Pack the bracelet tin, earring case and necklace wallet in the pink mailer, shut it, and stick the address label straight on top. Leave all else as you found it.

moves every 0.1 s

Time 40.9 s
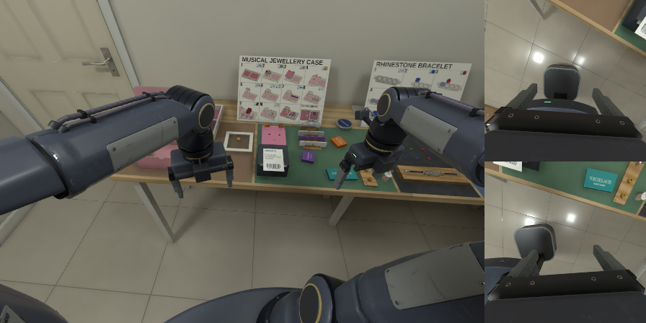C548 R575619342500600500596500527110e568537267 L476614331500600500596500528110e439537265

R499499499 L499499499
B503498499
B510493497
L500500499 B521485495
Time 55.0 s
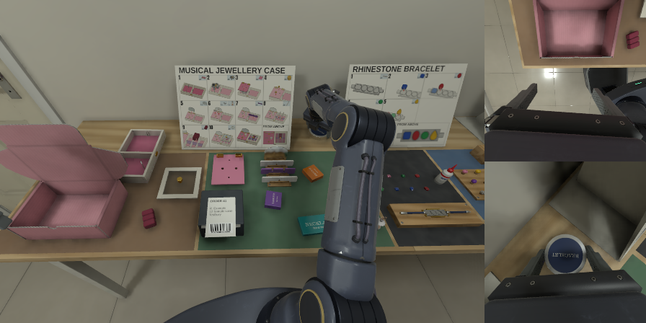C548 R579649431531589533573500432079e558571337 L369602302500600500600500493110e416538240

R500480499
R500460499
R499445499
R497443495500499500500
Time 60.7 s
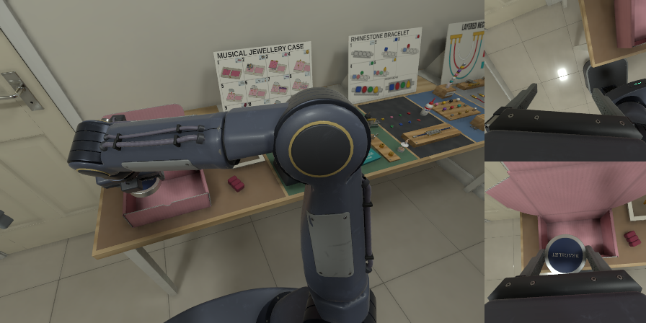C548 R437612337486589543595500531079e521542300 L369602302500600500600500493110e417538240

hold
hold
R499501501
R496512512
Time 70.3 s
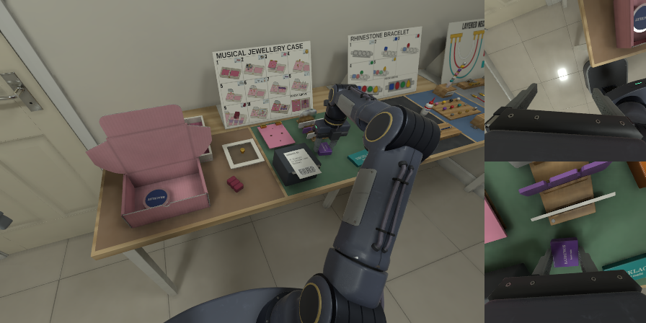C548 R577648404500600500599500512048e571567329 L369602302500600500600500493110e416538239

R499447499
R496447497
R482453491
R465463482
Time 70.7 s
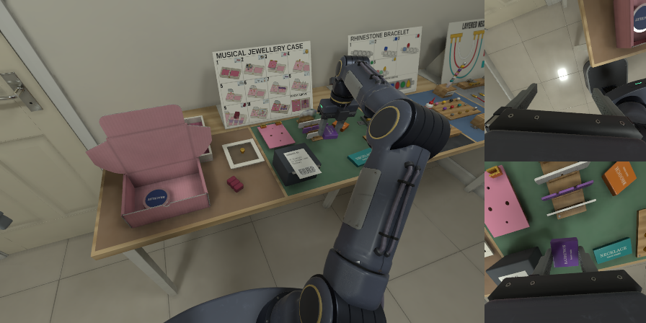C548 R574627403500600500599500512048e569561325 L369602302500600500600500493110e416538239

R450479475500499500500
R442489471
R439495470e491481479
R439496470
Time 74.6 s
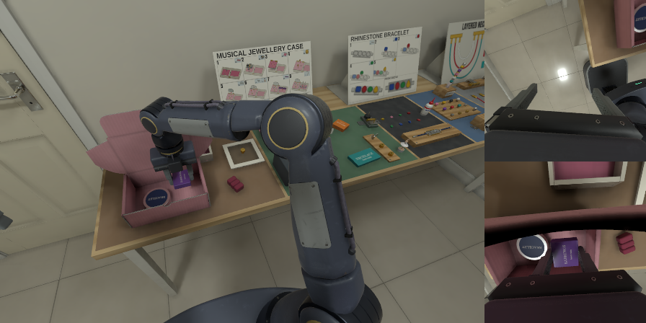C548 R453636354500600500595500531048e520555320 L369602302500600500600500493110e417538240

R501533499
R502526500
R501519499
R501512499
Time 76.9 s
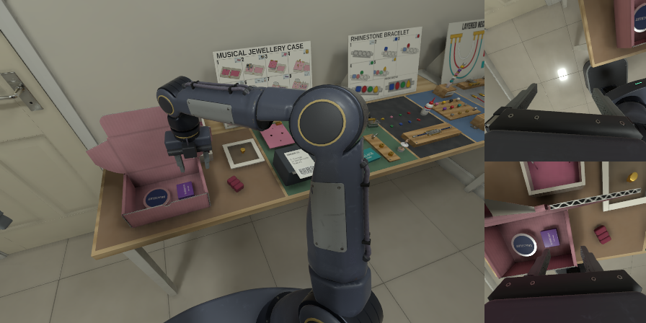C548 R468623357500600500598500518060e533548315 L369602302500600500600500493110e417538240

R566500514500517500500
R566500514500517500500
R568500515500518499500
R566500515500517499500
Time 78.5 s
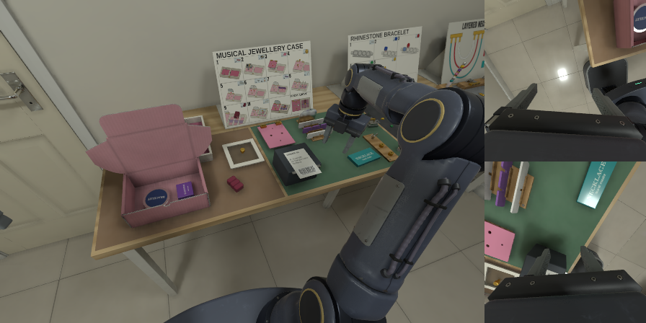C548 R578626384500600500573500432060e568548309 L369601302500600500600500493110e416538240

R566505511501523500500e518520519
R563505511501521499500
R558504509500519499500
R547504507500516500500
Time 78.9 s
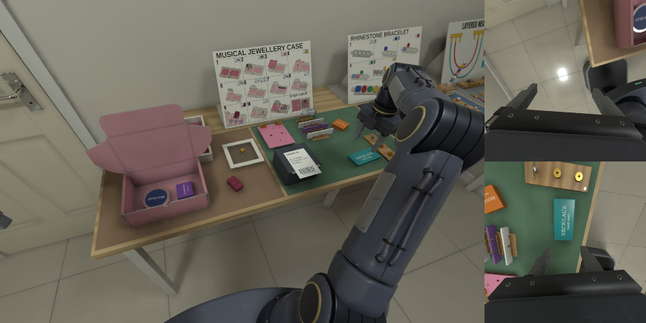C548 R604628389500600500548500413060e575557317 L369601302500600500600500493110e416538240

R528502504501509500500
hold
hold
R499499499500500499500
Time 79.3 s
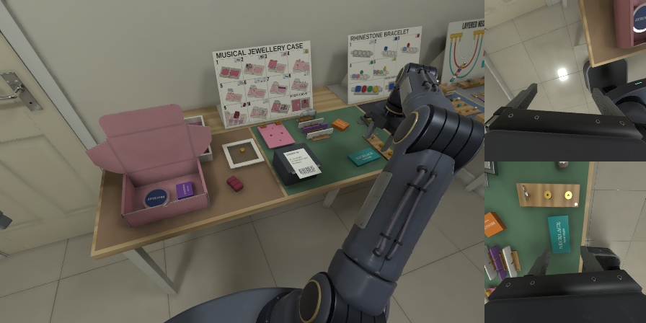C548 R612629390500600500541501409060e578561320 L369601302500600500600500493110e416538240

hold
R500502501500500500519
R501514507
R502527513
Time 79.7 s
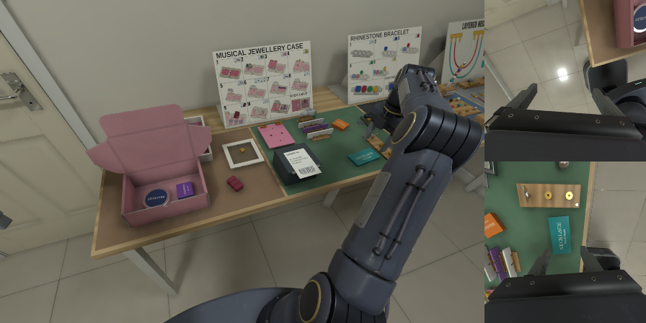C548 R612631391500600500541500409060e578563321 L369601302500600500600500493110e416538240

R501536511
R501536504
R500532500
R500526499
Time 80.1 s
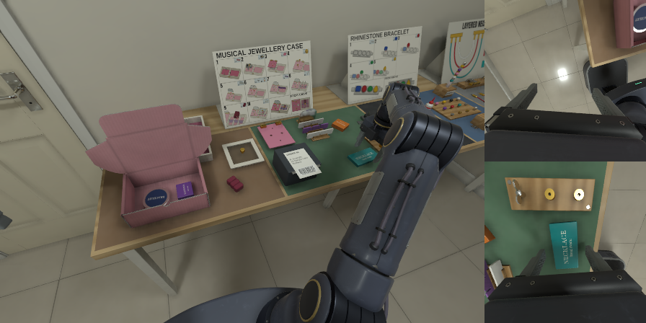C548 R612646394500600500541500409079e579569326 L369601302500600500600500493110e416538240

R500514499
hold
hold
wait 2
R499499499
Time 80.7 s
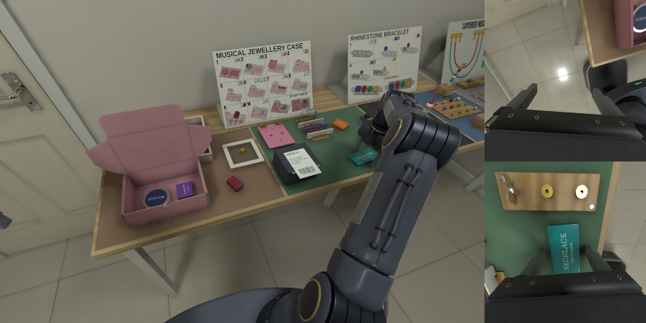C548 R612650394500600500541500409079e579570326 L369601302500600500600500493110e416538240

R498499499
hold
hold
hold
R500499499500500500460
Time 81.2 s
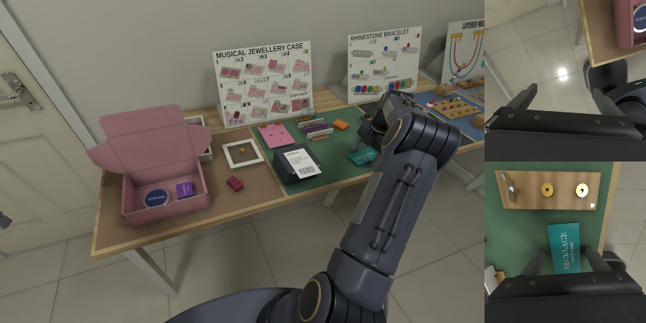C548 R612650394500600500541500409079e579569326 L369601302500600500600500493110e416538240

R500499499500500500460
R500499499500500500460
R500499499500500500460
R499499499500500500460
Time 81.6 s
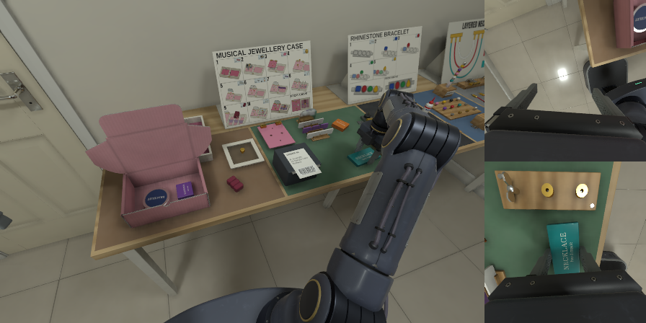C548 R612650394500600500541500409054e579569326 L369601302500600500600500493110e416538240

R499499499500500500490
R500499499500500500490
R500499499500500500490
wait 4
R500480499
R500460499
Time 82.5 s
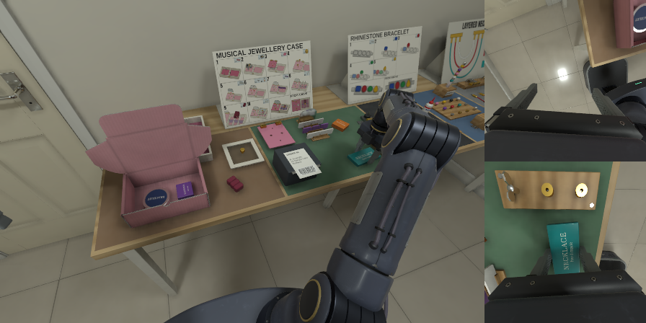C548 R612647394500600500541500409054e579569326 L369601302500600500600500493110e416538239

R499445499
R495443497500497500500
R483453493500489500500
R468468488500481500500
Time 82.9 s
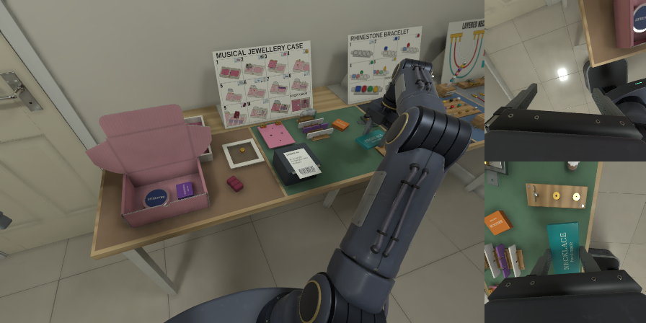C548 R609626393500600500547500412054e576562322 L369601302500600500600500493110e416538240

R457481484500475500500
R454491482499473500500
R452495482499472500500
R450495483500472500500
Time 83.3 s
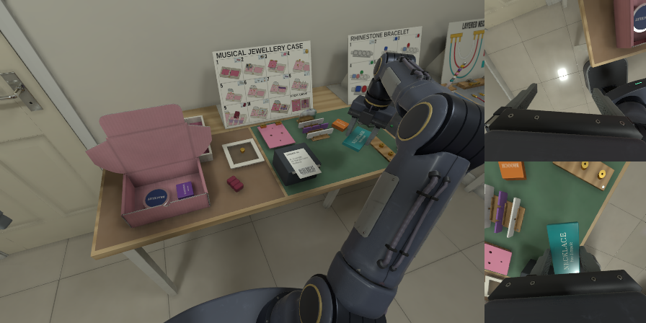C548 R590621387500600500577500436054e571551311 L369601302500600500600500493110e416538240

R449495483500472500500
R447495483500471501500
R447495484500472501500
R445495483500472500500
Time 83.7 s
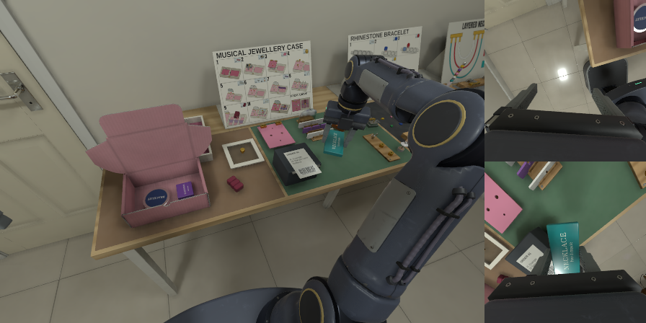C548 R569619380500600500596500472054e568545303 L369601302500600500600500493110e416538240

R445495484500472500500
R444495484499471500500
R446495484499472500500
R446495484500473500500
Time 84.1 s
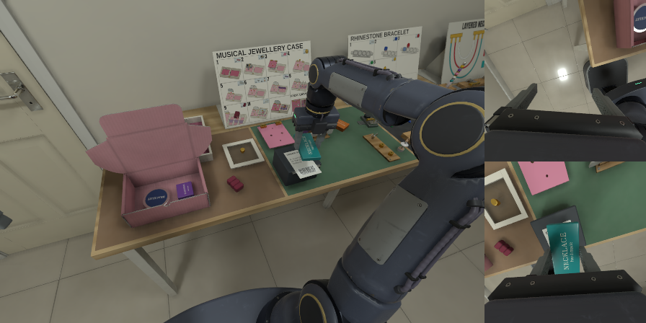C548 R548618374501600500600499508054e565542299 L369601302500600500600500493110e417538240

R445495484500472501500
R445495484500472501500
R446498484500472500500
R443500484500472500500
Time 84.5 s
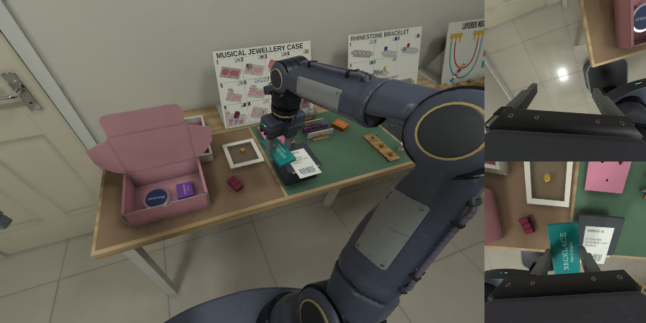C548 R522616367501600500585499552054e561542300 L369601302500600500600500493110e417538240

R443502484500472500500
R442503484499472501500e484506520
R444504485499472501500
R443506485500472501500
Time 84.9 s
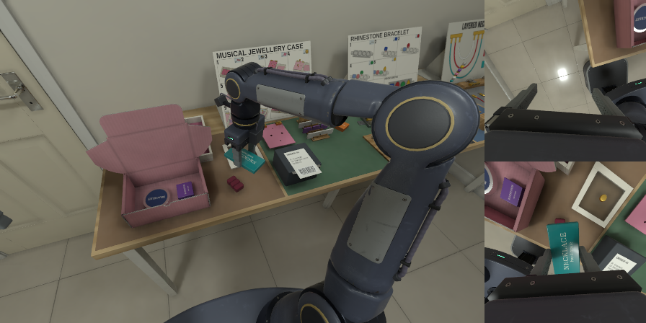C548 R498617360500600499557500582054e554544308 L369602302500600500600500493110e417538240

R443506485501472500500
R443506485500472500500
R442506485500472501500
R443506485500472501500
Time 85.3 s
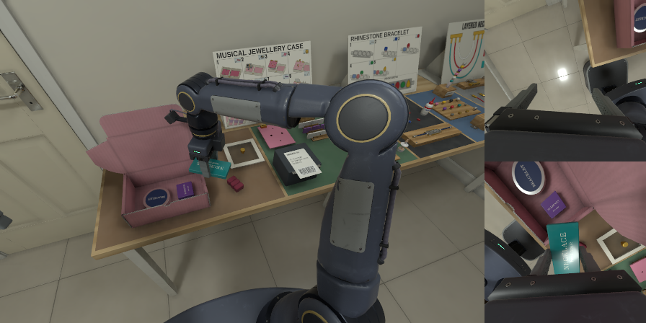C548 R473620354501600500519500598054e540548316 L369602302500600500600500493110e417538240

R444505485500472501500
R443506485500472500500
R448506487501475500500
R456505488501479501500
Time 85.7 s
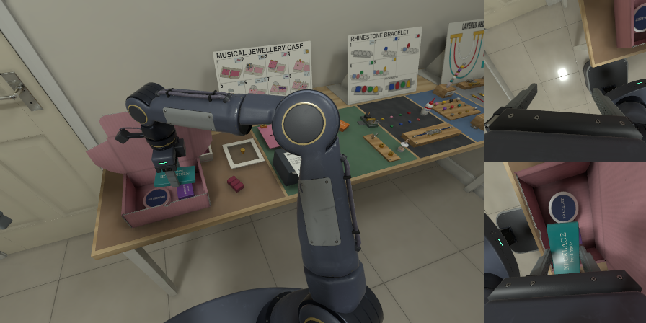C548 R450623348501600500479500598054e523555321 L369602302500600500600500493110e417538240

R475502493500487501500
R492500497
hold
R502499499
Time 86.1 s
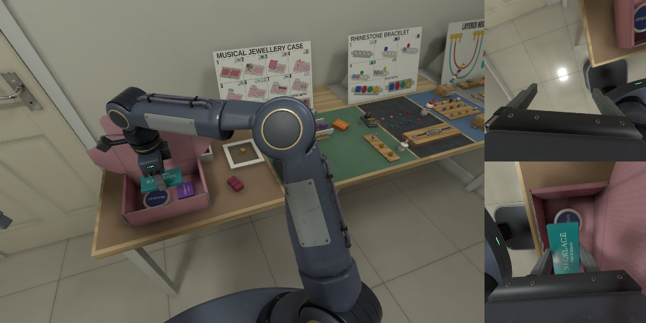C548 R443624346500600500468500595054e517558322 L369602302500600500600500493110e417538240

hold
hold
R502499500
R503499500
hold
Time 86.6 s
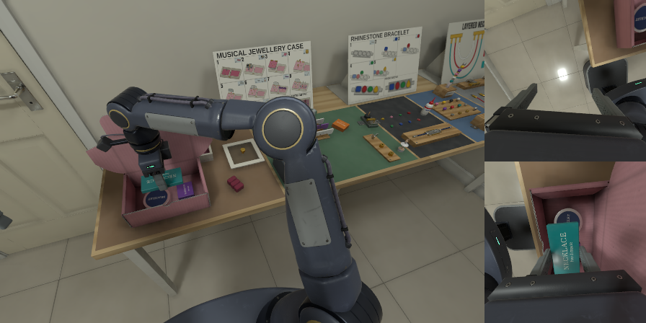C548 R443624346500600500468500595054e518558322 L369602302500600500600500493110e417538240

hold
hold
R500512502
R499525505
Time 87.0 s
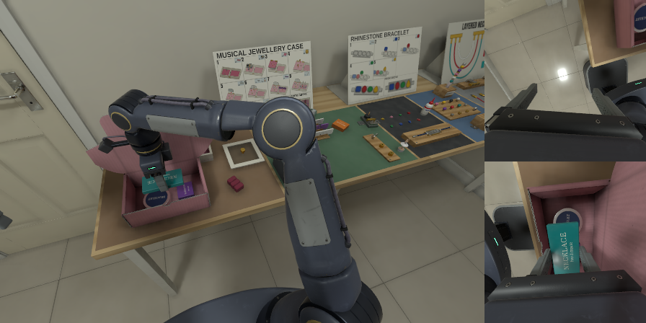C548 R443627347501600500468500595054e517558322 L369602302500600500600500493110e417538240

R500533504
R501533501
R501529499
R501522500
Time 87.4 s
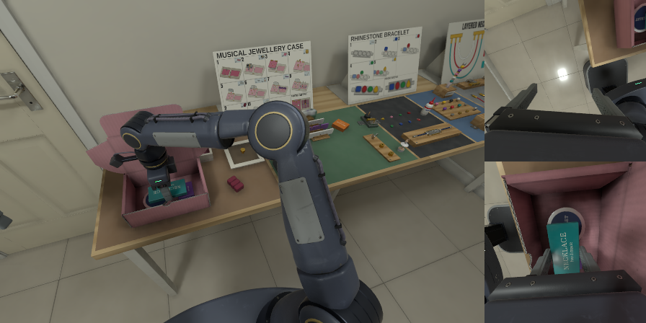C548 R443640348501600500468500595054e516562325 L369602302500600500600500493110e417538240

R501516500
R502512499e501506506
R501506499
R501502499
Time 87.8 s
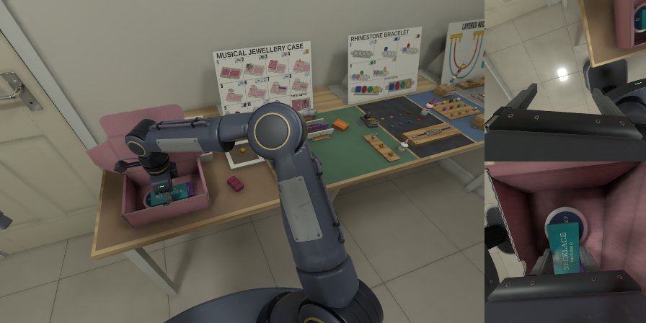C548 R443645348500600500469500595054e516564327 L369602302500600500600500493110e417538240

hold
hold
R501500499500500500512
hold
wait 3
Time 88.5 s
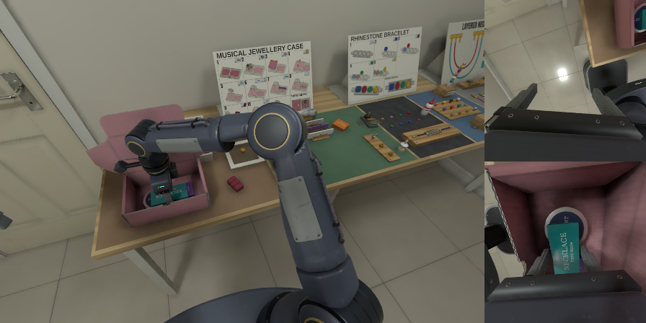C548 R443645348500600500469500595066e515564327 L369602302500600500600500493110e417538240

hold
hold
hold
R501481500 L510497515501510500460
R502462500 L518495530501520499460
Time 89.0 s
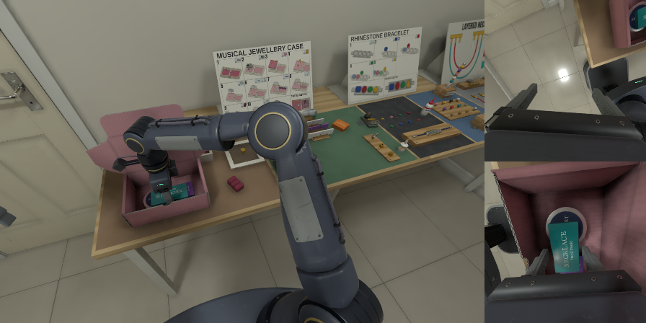C548 R443643348501600500469500595066e516563327 L370601304500600500599500488110e417538241

R504448500 L524493540501526499460
R509446500500500501500 L525493543502528499500
R522447502 L526493544503528499460
R537451504500500501500 L525493543502528499460
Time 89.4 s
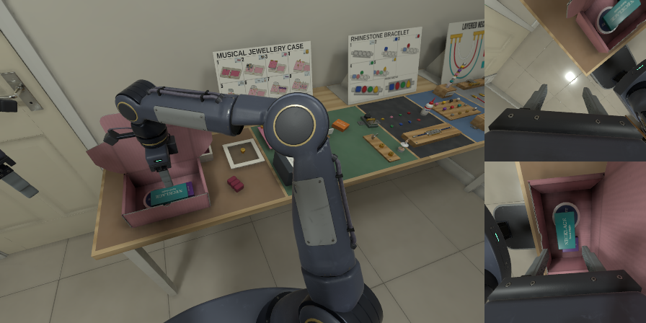C548 R447621348499600500468500595066e522556322 L380599322503600502587499451070e417539252

R547454505499500502500 L526493543502528498462
R551456507499500502500 L526493544502529498500
R547458517 L526493544503529499500
R540460529499500501500 L525494543503528499500
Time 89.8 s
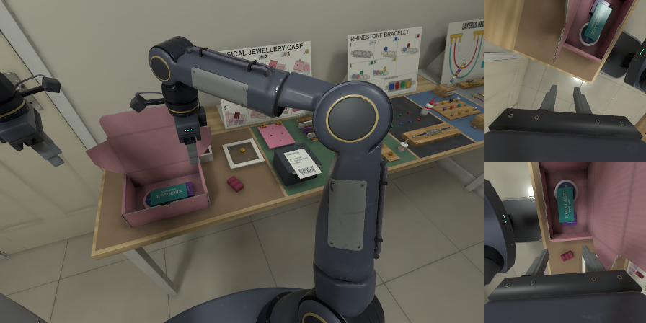C548 R466603353497600500468499595066e537549317 L390596340506600503560499420032e416542266

R527468544499500501500 L523494540502526499500
R515480553499500502500 L519495534502522499500
R505494552499500502500 L512497520501513499500
R500503544499500503500
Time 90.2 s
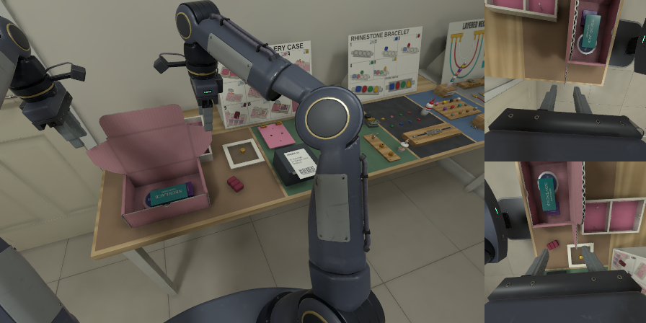C548 R474593372493600497468500595066e534554323 L397595354508600502532500405032e417548279

R498505526500500502500
L500499498501500500500
hold
hold
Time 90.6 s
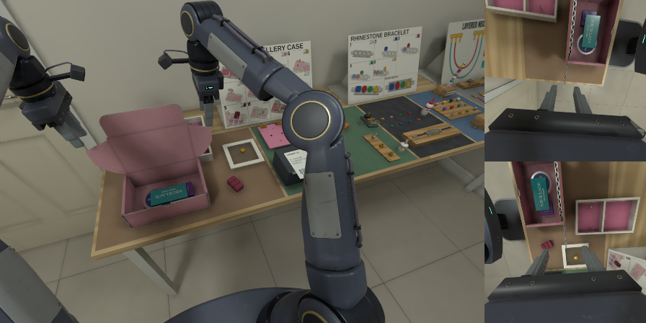C548 R473594379492600497468500595066e530558327 L397594354508600503532500405032e417548278

hold
hold
R500500499
R499500499
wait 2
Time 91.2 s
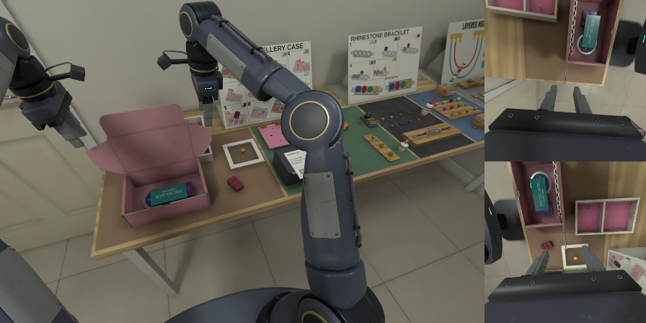C548 R473595379492600497468500595066e530558327 L397594354508600503532500405032e417548279

hold
R500509499500500500466 L502508499
R500519499 L503518499
R500522498 L503522500
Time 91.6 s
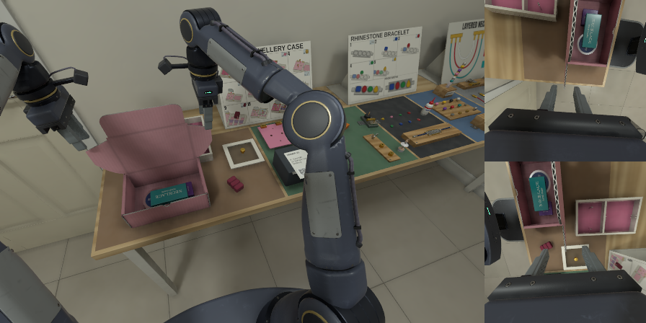C548 R472599380492600497468500595066e531559327 L398598354508600503532500405032e417548278

R499521498 L502521500
R499519498 L502519499500500500500
R499518499e506505505 L502518499
R499511499 L502511500
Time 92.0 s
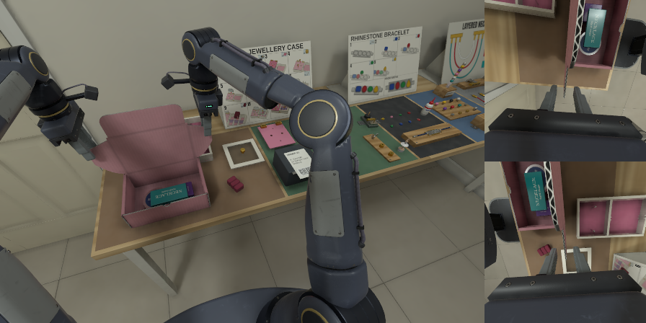C548 R472607379492600497468500595032e534559328 L398607354508600503532500405032e416548277

hold
hold
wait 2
R501499499
R502499499
